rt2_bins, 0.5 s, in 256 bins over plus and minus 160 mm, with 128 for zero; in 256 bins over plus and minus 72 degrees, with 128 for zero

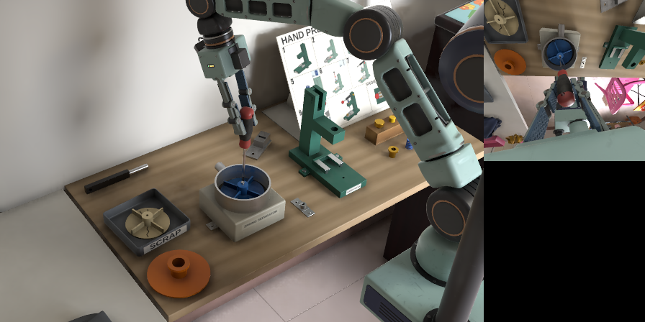R 512 143 1053, -35 -11 -93, 31 -95 0, 32. Base. Camera -466 935 1949, 61 -49 -63, -61 -79 3

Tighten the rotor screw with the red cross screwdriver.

0 128 128 122 128 128 128 255 128 128 128
